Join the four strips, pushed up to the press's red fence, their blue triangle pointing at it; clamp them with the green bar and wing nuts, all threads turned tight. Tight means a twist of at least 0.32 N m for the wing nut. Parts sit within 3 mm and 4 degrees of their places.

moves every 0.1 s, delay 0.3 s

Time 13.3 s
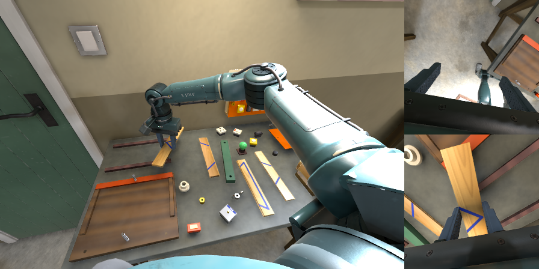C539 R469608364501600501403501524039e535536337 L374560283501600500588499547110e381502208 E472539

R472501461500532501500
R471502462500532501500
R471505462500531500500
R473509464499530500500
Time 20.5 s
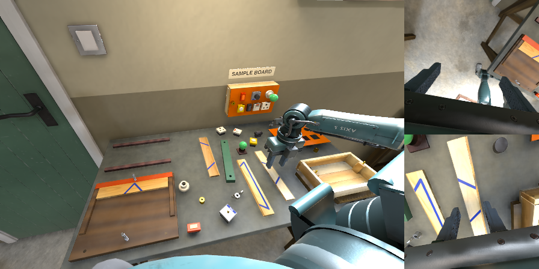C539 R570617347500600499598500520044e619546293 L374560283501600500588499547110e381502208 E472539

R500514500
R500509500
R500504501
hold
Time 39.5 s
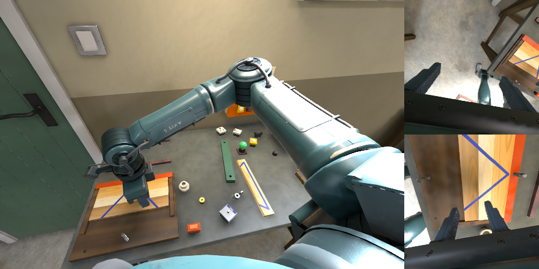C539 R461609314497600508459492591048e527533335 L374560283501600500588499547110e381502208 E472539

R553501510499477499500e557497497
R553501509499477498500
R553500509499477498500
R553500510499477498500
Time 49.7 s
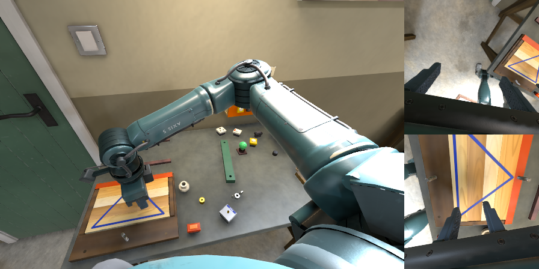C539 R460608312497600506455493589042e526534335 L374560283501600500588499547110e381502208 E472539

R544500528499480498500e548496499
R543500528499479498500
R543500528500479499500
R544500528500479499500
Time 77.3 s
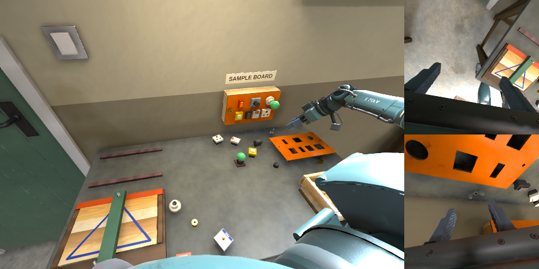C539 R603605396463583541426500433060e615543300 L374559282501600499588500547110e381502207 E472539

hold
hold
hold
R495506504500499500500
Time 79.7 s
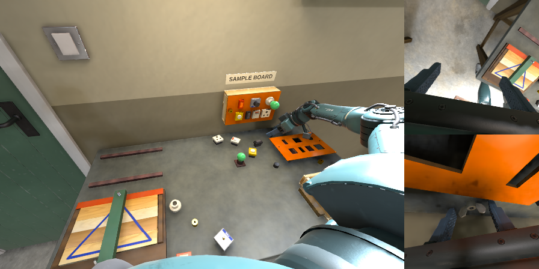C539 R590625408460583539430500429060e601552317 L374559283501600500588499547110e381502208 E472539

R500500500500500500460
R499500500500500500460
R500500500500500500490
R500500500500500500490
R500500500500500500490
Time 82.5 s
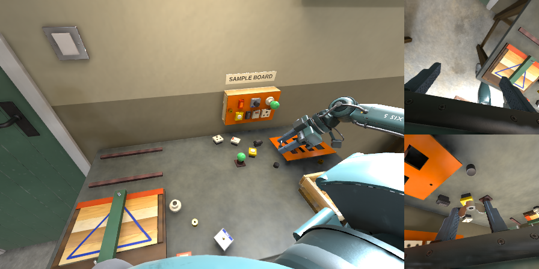C539 R575603359447583517469501405047e624539280 L374559283501600500588499547110e381502208 E472539

R447500483500482500500
R448500484500482500500
R448500485500482500500
R448500485499482501500
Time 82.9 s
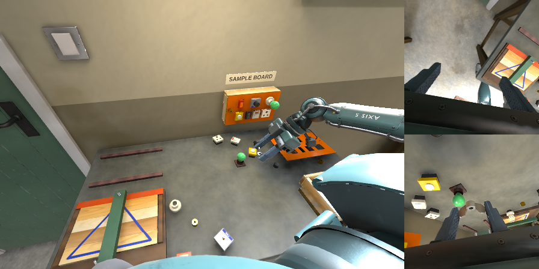C539 R550604349444583499502500400047e621540289 L374559283501600500588499547110e381502208 E472539

R448499485500482501500
R448499485500482500500e468506540
R448500485500482500500
R449500486500482500500
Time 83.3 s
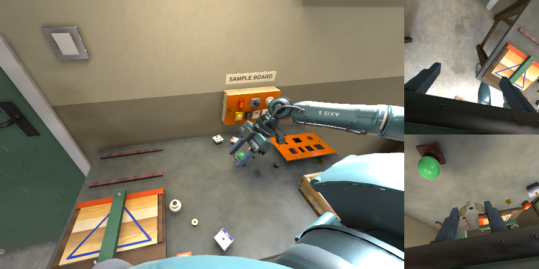C539 R527604342447583483529500404047e613544305 L374559283501600500588500547110e381502208 E472539

R449500486500482500500
R449500486500483500500
R449500485500483500500
R449500485500482501500
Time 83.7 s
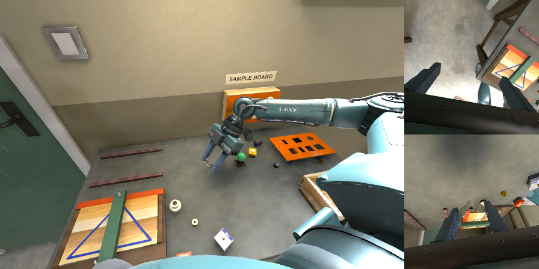C539 R504604336453583469554499416047e597547322 L374559283501600500588500547110e381502208 E472539

R449499486500482501500e441502519
R450500486500482500500
R450500486501482500500
R449500486500483501500
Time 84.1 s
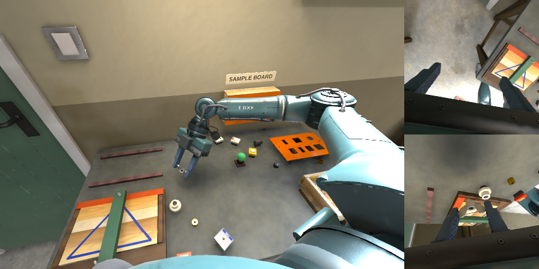C539 R482604330463583457575499434047e574550334 L374559283501600500588500547110e381502208 E472539

R449500486500483501500
R450502487501482500500
R452504487501483500500
R460507489500486500500
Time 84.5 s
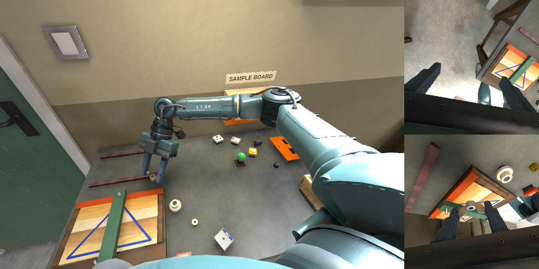C539 R459604324476582449590499456047e546551338 L374559283501600500588500547110e381502208 E472539

R471509492500490500500
R485506496500495501500
R495502499
hold
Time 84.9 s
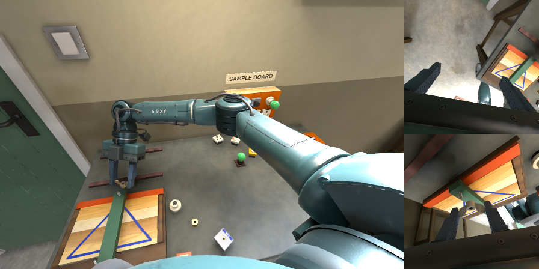C539 R439605319490582444598499480047e517552331 L374559283501600500588500547110e381502208 E472539

hold
R501505500
R501508500
R501508500
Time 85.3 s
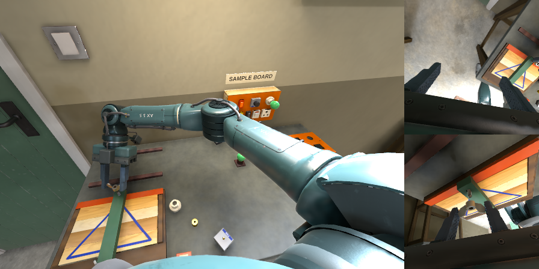C539 R435607318492582443599500485047e511553328 L374559283501600500588500547110e381502208 E472539

R500506499
R499504499
R499503499
R500503499
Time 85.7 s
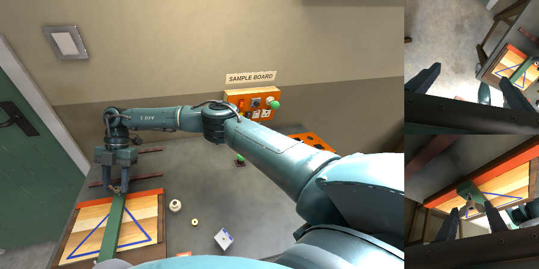C539 R436609318491582443599500485047e512554328 L374559283501600500588499547110e381502208 E472539

R500504500
R500504501
R500505501
R500505500
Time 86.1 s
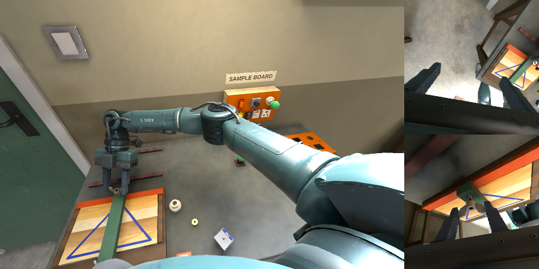C539 R435611317492582443599500485047e511555328 L374559283501600500588499547110e381502208 E472539

R500505500
R500503500501500500500
hold
hold
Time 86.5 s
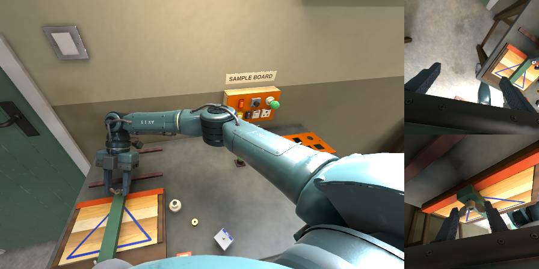C539 R435613317492582443599500485047e511556328 L374559283501600500588499547110e381502208 E472539

R500502501500500500515
hold
hold
hold
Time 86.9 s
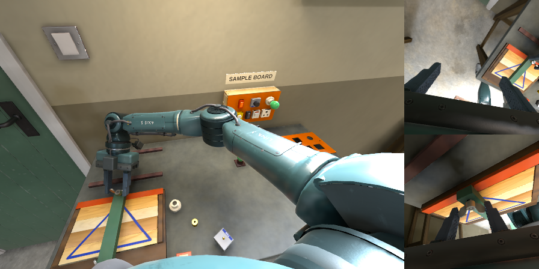C539 R435613317492582444599500485047e511556328 L374559283501600500588499547110e381502208 E472539

R502500505505500499500
R504500515512501498500
R511500517517500497500
R520499512519500497500
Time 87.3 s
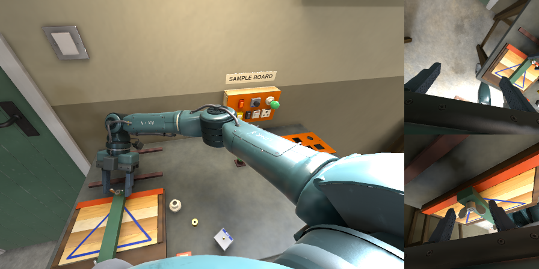C539 R436614317492583444599500485062e511556327 L374559283501600500588499547110e381502208 E472539

R525499506516496498500
R525500504510488499500
R520501499506483500500
R514501493505481500500
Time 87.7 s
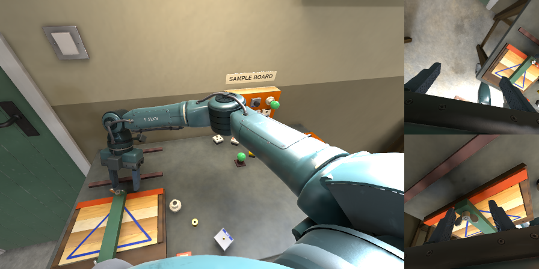C539 R442614323496594467599499485062e516550331 L374559283501600500588499547110e381502208 E472539

R508501487505480500500
R502500485505481501500
R494500485505481501500
R486501487505481501500
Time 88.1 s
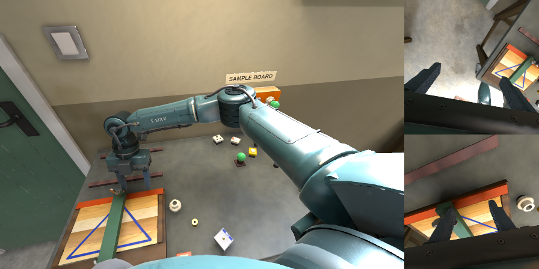C539 R449614322503597476599500510062e521547334 L374559283501600500588499547110e381502208 E472539

R480501494505481502500
R477501504504481502500
R477501513504481503500
R480501520504481503500
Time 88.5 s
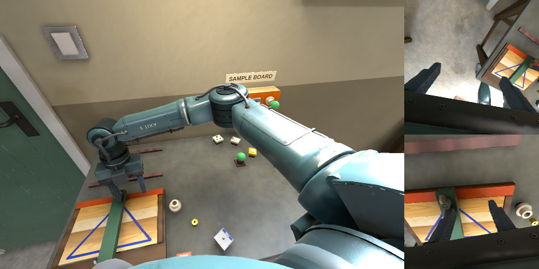C539 R446614317507599486593499538061e516545332 L374559283501600500588500547110e381502208 E472539

R486501525504481504500
R493501527504481504500
R502501524504481504500
R512500518503482504500
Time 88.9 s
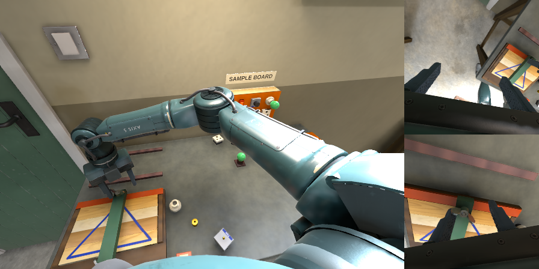C539 R437614323506600493578499563062e508545327 L374559283501600500588500547110e381502208 E472539

R517500510502482503500
R517500501501481501500
R514500493501481500500
R511501487500481500500
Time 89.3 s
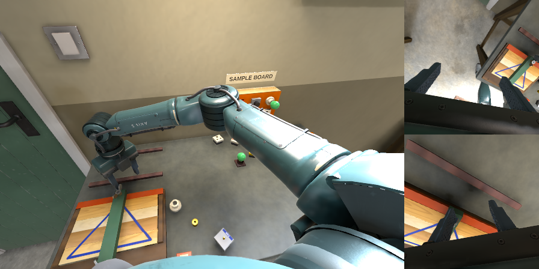C539 R439615332501600499557500582062e511545329 L374559283501600500588499547110e381502208 E472539

R503500483500481500500
R492500481500481500500
R482500483500481499500
R476500488499481499500
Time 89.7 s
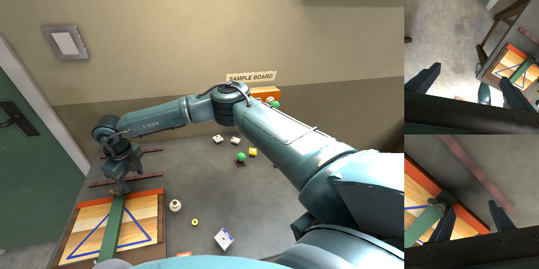C539 R444615328500600500531500595062e517544332 L374559283501600500588499547110e381502208 E472539

R472500495499481500500
R471500500499481501500
R474500507500481501500
R481500516500481500500
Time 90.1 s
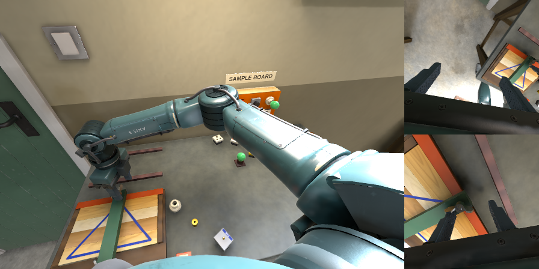C539 R437615323501600500503500600062e510545329 L374559283501600500588500547110e381502208 E472539

R491500520500482500500
R501500519501482501500
R509500515501481501500
R513500510500481500500
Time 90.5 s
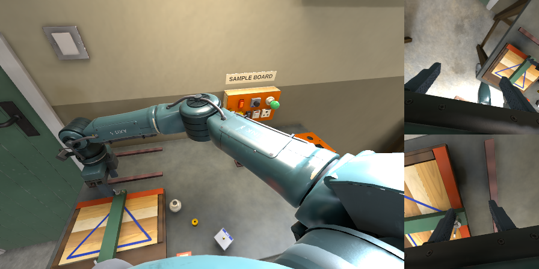C539 R427615327501600499474501597062e501547322 L374559283501600500588500547110e381502208 E472539

R515500502500481500500
R517500493500481500500
R512500484500481500500
R504501477500481499500
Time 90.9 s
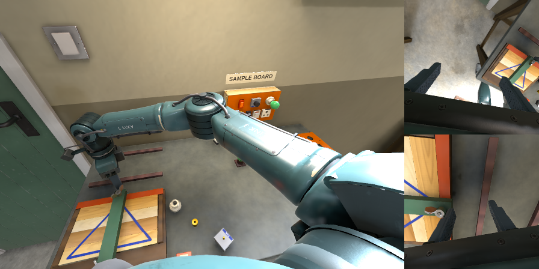C539 R431615332501600500449501586062e503547324 L374559283501600500588499547110e381502208 E472539

R495501474500481499500
R488500474500481500500
R482500478499481500500
R477500482499481500500
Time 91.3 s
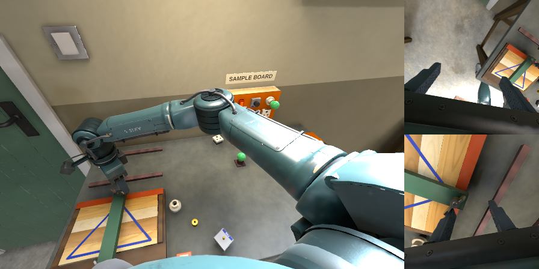C539 R435615325501600500426500568062e508546327 L374559283501600500588499547110e381502208 E472539

R476500491500481500500
R479500503500482500500
R485500511500482501500
R493500515500481501500
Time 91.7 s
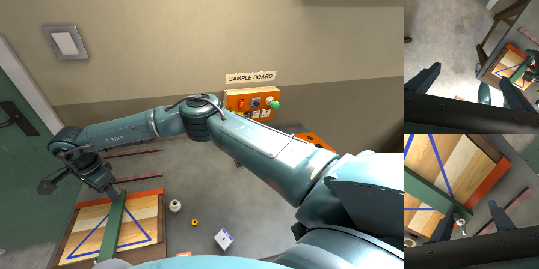C539 R427615317501600500410501543062e501547322 L374559283501600500588500547110e381502208 E472539

R501500516500481500500
R507500516500481500500
R514500511500481500500
R520500500500481500500
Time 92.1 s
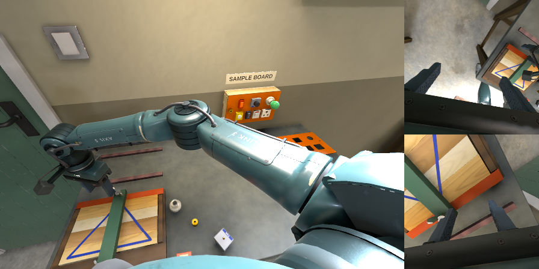C539 R422615321500600499401501517062e495548317 L374559283501600500588499547110e381502208 E472539

R522500491501481500500
R519501483501481500500
R513501476500481499500
R508500473499481499500
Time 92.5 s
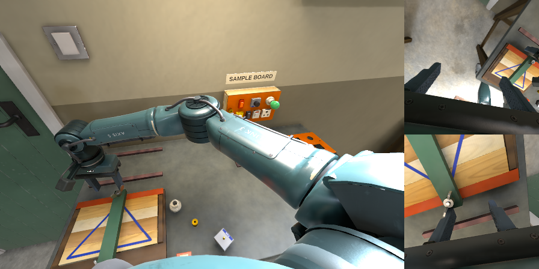C539 R428615323500600500401500488062e500548322 L374559283501600500588499547110e381502208 E472539

R501500473499481500500
R492500475500481500500
R486500482500482500500
R482500492499482500500
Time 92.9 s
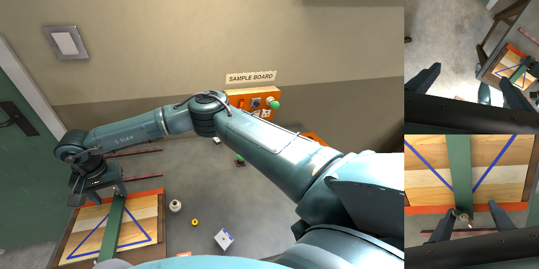C539 R433615315501600500407501464062e505547325 L374559283501600500588499547110e381502208 E472539

R483500502499481500500
R486500508500481500500
R492500514500481500500
R500500518500481500500
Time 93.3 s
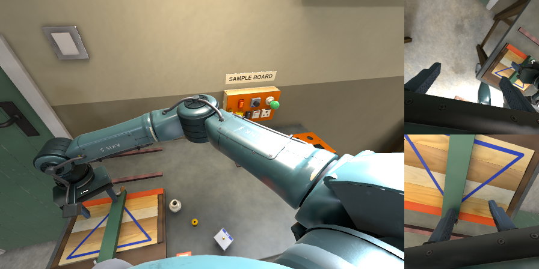C539 R427615308501600500423500436062e500547321 L374559283501600500588500547110e381502208 E472539

R510501518500481500500
R519500513501481501500
R525500507501481500500
R528501500500481500500
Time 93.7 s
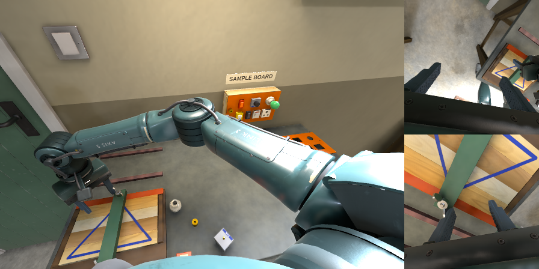C539 R425616313501600499441500419062e498548319 L374559283501600500588499547110e381502208 E472539

R527501492500481500500
R524500485500481499500
R517500485500486499500
R508500492
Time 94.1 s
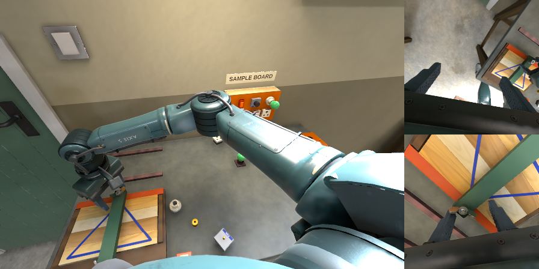C539 R435616315500600500470500405062e507547326 L374559283501600500588499547110e381502208 E472539

hold
hold
hold
R495500506500506500494
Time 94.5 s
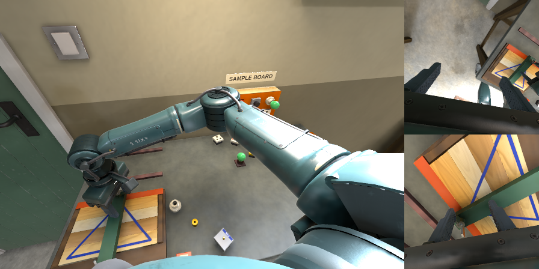C539 R441616311500600501486501401062e512546329 L374559283501600500588499547110e381502208 E472539

R489501514500512500500
R487501519500515500500
R488501518499514500500
R492500511500508500500
R497500503500503500500
